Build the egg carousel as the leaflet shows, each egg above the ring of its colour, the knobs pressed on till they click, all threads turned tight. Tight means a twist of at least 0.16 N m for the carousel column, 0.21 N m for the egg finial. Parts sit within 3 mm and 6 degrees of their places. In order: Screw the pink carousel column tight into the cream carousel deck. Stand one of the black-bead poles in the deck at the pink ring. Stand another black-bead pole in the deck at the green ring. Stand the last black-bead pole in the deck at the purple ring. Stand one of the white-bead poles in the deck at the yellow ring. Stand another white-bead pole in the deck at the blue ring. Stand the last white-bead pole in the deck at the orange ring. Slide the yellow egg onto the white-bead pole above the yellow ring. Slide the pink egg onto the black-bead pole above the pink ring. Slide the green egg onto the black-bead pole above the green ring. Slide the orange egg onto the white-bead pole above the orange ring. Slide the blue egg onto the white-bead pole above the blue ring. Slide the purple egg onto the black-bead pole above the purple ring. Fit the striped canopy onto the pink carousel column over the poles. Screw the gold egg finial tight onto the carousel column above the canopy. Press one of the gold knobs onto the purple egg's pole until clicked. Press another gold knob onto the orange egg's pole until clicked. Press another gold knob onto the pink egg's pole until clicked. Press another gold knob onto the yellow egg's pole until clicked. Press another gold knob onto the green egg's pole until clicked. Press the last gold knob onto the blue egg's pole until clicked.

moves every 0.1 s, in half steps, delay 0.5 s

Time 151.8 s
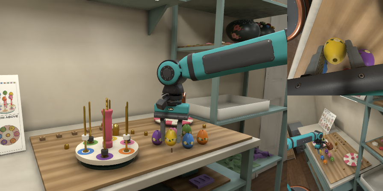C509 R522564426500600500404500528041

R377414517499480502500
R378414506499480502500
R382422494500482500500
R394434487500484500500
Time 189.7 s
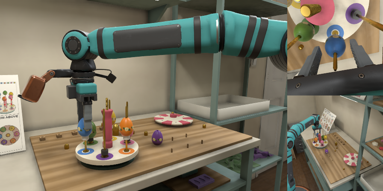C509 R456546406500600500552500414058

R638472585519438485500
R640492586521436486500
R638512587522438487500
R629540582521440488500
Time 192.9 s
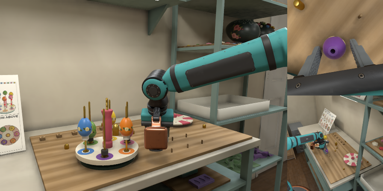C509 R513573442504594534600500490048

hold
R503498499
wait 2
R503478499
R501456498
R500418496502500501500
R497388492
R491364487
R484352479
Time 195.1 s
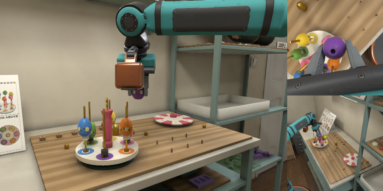C509 R493525421504594534599500489042

R472518466
hold
hold
hold
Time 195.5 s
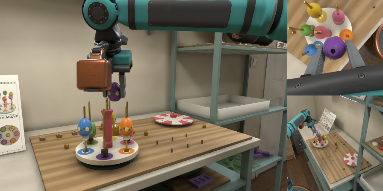C509 R475525401505594534599499488042

hold
R503504499
R503510499
R503516499
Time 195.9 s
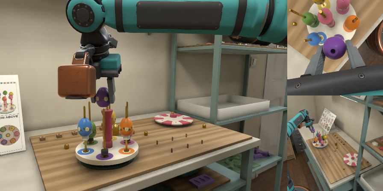C509 R471527397505594534599500488042

R503522499
R504538497
R504558497
R501584498
R501602498
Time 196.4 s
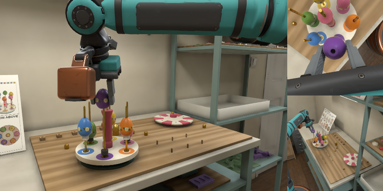C509 R471528397504594534599500488042

R501610498
R504606497
R504584497
R504560497
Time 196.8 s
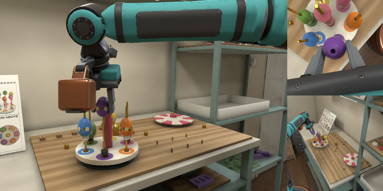C509 R471535397505594534599500488042

R503532499
R503514499
hold
hold
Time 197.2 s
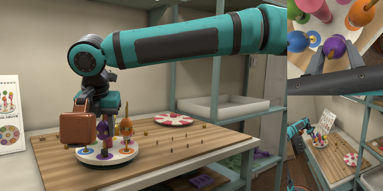C509 R471553397505594534599500487042

hold
R501496498502502501516
R502492496
R502476492
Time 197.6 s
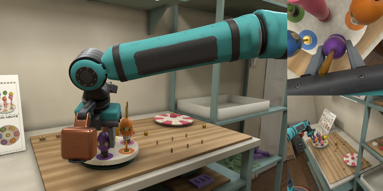C509 R471559397505594534599500488042

R501456485
R500422473
R500392464500500500517
R505366462497502501500
R513352466
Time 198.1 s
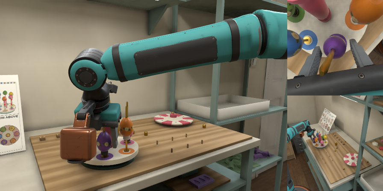C509 R471559397505594535599500487058

R528356485497506501500
R545370509496510500500
R566408547493514501500
R583446580492516503500
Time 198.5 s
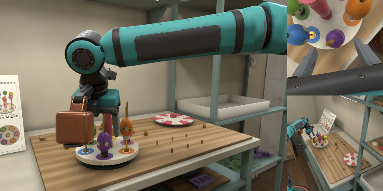C509 R471544392504594534599500487075

R593488605492518503500
R594514616492518503500
R590528624493518501500
R586534628492518503500
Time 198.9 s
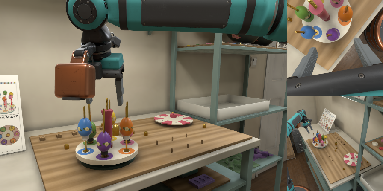C509 R475525391505594532599500483075

R583534629492518503500
R581536633492520503500
R578534633492518503500
R575536636492518503500
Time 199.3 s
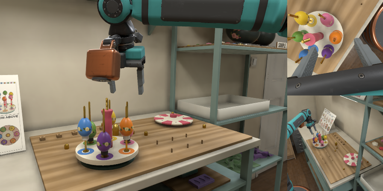C509 R489522408507596527597501474075

R570536638494518504500
R569536640494518504500
R566536641494518504500
R566536641494518504500
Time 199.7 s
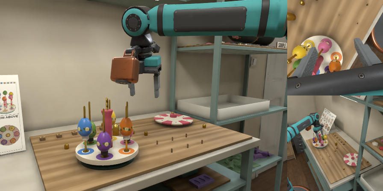C509 R502528429508597521593500464075

R566536641494520504500
R566536641493518505500
R566536641493518505500
R566534641493518505500
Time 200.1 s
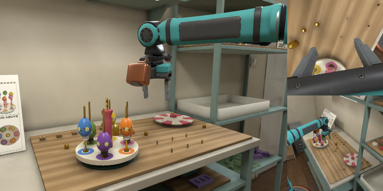C509 R513534451508599515589500455075

R565534642496518504500
R565534642496518504500
R566536641496518504500
R564536640495518506500
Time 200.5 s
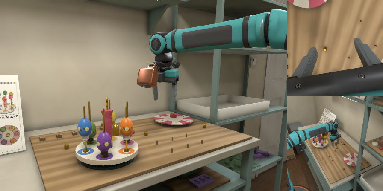C509 R523540474506599510584500446075

R562536634495518506500
R560532626495518506500
R549524603496514504500
R537518577496510503500
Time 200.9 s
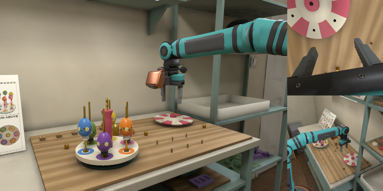C509 R533546497504600505578500438075

R522508545
hold
hold
hold
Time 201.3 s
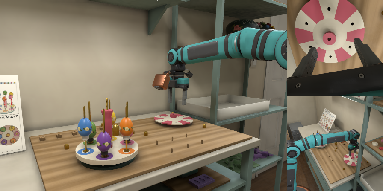C509 R542552518501600501571500430075

hold
R495504493502500501497
R488514485
R473528473
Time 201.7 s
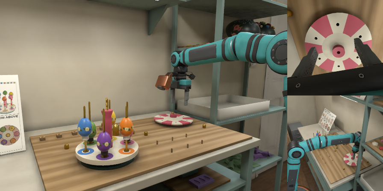C509 R546554526500600500569500428075

R464540464500500500480
R462554463
R466560465
R479556476
R489544486
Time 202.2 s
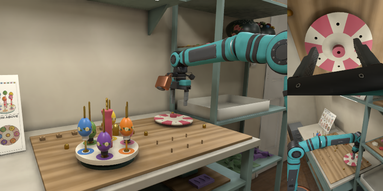C509 R545555526500600500569500428072

R498526495
hold
hold
R501498498500500500468
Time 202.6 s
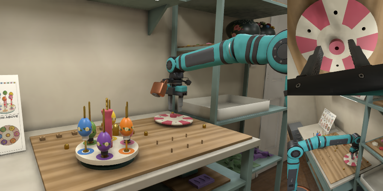C509 R539563520500600500569500428052

hold
hold
hold
hold
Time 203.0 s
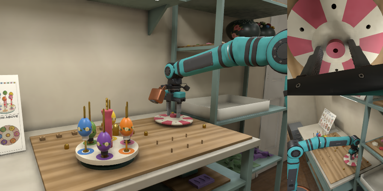C509 R538569519500600500569500428052

hold
R503478499
R500456496
R494422486
R482396469
R463388439
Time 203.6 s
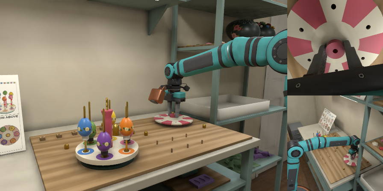C509 R538569519500600500569500428035

R447396413
R432414390
R424430379
R420440375
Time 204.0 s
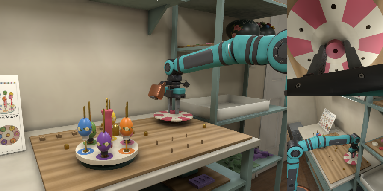C509 R537562518500600500569500428035

R419446372
R419448372
R419448372
R420446370
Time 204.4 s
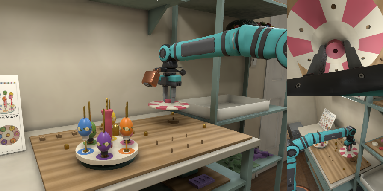C509 R529546504501600501569500428035

R420446370
R418448369
R417448371
R417448371
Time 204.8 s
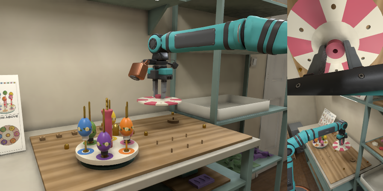C509 R515538484501600501569500428035

R419446372
R420446370
R420448370
R418450369
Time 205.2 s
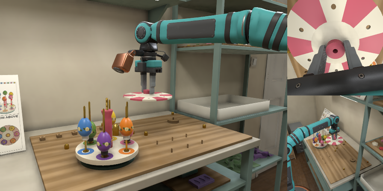C509 R500529461501600501569500428035

R419456372
R423480381
R433506397
R454530427
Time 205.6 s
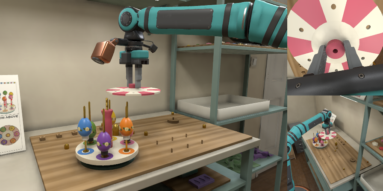C509 R489522443501600501569500428035

R475542456
R490534479
hold
hold
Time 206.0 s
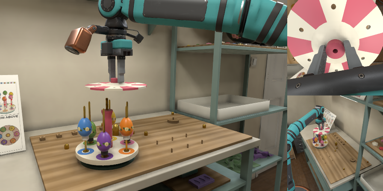C509 R476516423501600501569500428035

hold
hold
R503498499
hold
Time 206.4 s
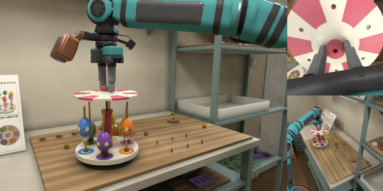C509 R471522416501600500569500428035

R503502499
R503506499
R503510499
R503510499
R503510499
R503510499
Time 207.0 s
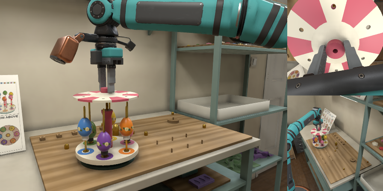C509 R471523416500600500569500428035

R503510499
R503510499
R504510497
R504512497
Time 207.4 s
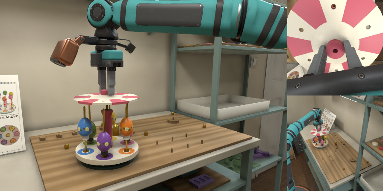C509 R471525416500600500569500428035

R504512497
R503512499
R501510498
R501510498
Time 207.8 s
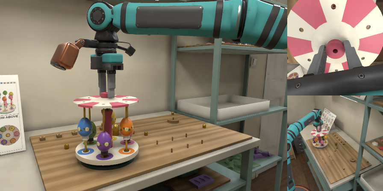C509 R471527416500600500569500428035

R501510498
R503512499
R503512499
R504512497
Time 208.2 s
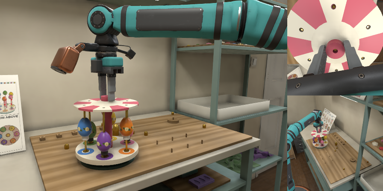C509 R471530416500600500569500428035

R504508497
hold
hold
hold
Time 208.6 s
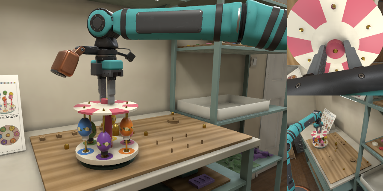C509 R471532416500600500569500428035

R503498499500500500517
R503492499
R503476499
R502456501
R504438518
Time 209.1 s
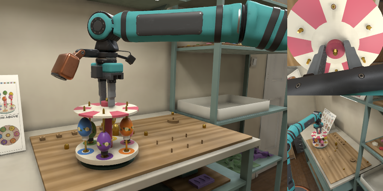C509 R471533416500600500569500428035

R506434541500502500500
R507454580
R508486614500504500506
R510522637500504500500
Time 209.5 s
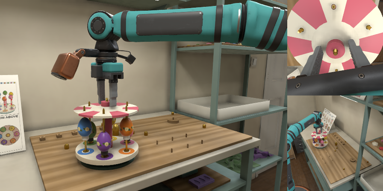C509 R471533416500600500569500428052

R512546645500504500500
R514558646
R513566643502504501500
R511578638502504501500
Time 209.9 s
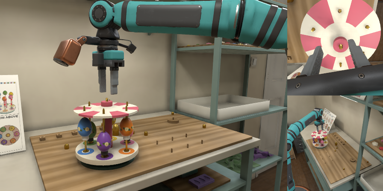C509 R471523423500600500569500427052

R511592626
R509606603
R508614578502502501500
R505602547
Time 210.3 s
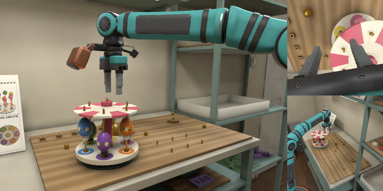C509 R472530447500600499567499426058

R505580525
R504548509
hold
hold
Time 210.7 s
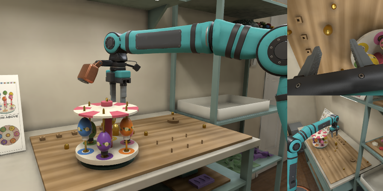C509 R474543465500600499566500425058

R501498498500500500500
hold
hold
R492504489
